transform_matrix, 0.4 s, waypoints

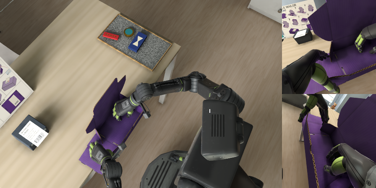R 445 -77 798, -2 1 -100, 73 69 -1, 22, tips 15 28 124, 21 66 125, 4 66 125, -13 65 121, -28 67 109. L 440 107 810, -1 -42 -91, -100 7 -2, 96, tips 15 17 121, 21 -101 125, 4 -103 125, -12 -104 122, -28 -104 102. Base. Camera 159 422 2306, 16 -39 -91, -89 -46 4
right matrix: -0.688 0.725 -0.020 0.445 0.725 0.688 0.013 -0.077 0.023 -0.006 -1.000 0.798; gripper: 0.022; thumb: 0.015 0.028 0.124; index: 0.021 0.066 0.125; middle: 0.004 0.066 0.125; ring: -0.013 0.065 0.121; little: -0.028 0.067 0.109
left matrix: -0.068 -0.998 -0.012 0.440 -0.904 0.067 -0.423 0.107 0.422 -0.018 -0.906 0.810; gripper: 0.096; thumb: 0.015 0.017 0.121; index: 0.021 -0.101 0.125; middle: 0.004 -0.103 0.125; ring: -0.012 -0.104 0.122; little: -0.028 -0.104 0.102
base: 0.000 0.000 0.000

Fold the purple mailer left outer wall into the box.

right matrix: -0.688 0.725 -0.046 0.440 0.725 0.689 0.004 -0.079 0.034 -0.031 -0.999 0.788; gripper: 0.020; thumb: 0.014 0.029 0.124; index: 0.022 0.066 0.125; middle: 0.004 0.063 0.126
left matrix: -0.066 -0.998 -0.016 0.449 -0.904 0.067 -0.422 0.100 0.422 -0.014 -0.907 0.812; thumb: 0.015 0.009 0.123; index: 0.021 -0.103 0.125; middle: 0.004 -0.106 0.125; ring: -0.013 -0.102 0.122; little: -0.028 -0.101 0.104
